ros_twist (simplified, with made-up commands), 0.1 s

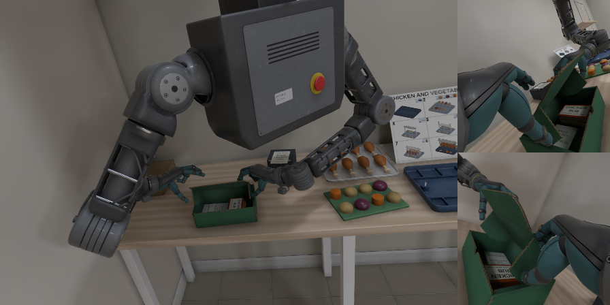R 226 -19 113, 57 35 -74, 76 14 64, 52, tips 15 13 124, 24 80 126, 6 80 125, -10 40 66. L 332 146 153, -14 -62 -77, -7 78 -62, 96, tips 16 10 123, 24 -103 125, 6 -102 126, -10 -40 66. Base. Camera -523 441 680, 79 -44 -42, -55 -82 -18

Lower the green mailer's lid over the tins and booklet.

right_twist: {linear: {x: -0.004, y: 0.006, z: -0.003}, angular: {x: 0.00, y: 0.00, z: 0.00}}
right_gripper: {position: 0.049}
right_thumb: {thumb_x: 0.000, thumb_y: 0.000, thumb_z: 0.000}
right_index: {index_x: 0.000, index_y: 0.000, index_z: 0.000}
right_middle: {middle_x: 0.000, middle_y: 0.000, middle_z: 0.000}
right_ring: {ring_x: 0.000, ring_y: 0.000, ring_z: 0.000}
left_twist: {linear: {x: -0.047, y: -0.067, z: 0.197}, angular: {x: 0.29, y: -0.19, z: 0.16}}
left_gripper: {position: 0.096}
left_thumb: {thumb_x: -0.011, thumb_y: -0.030, thumb_z: 0.010}
left_index: {index_x: 0.000, index_y: 0.000, index_z: 0.000}
left_middle: {middle_x: 0.000, middle_y: 0.000, middle_z: 0.000}
left_ring: {ring_x: 0.000, ring_y: 0.000, ring_z: 0.000}
cmd_vel: {linear: {x: 0.000, y: 0.000}, angular: {z: 0.00}}
